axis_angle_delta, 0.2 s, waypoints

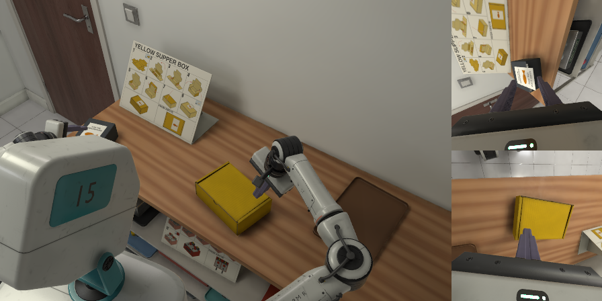R 560 -163 118, 15 27 -95, 45 84 31, 0. L 573 476 96, 78 6 -62, -62 -5 -78, 58. Base. Camera -162 -347 1064, 64 26 -72, 37 -93 0

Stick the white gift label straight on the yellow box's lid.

right position: 0.0 0.0 0.0; rotation: -0.49 -0.08 -0.87 0.3
left position: 1.0 0.1 -0.8; rotation: 0.21 -0.22 0.95 0.5; gripper: 1.3
base: 0.0 0.0 0.0
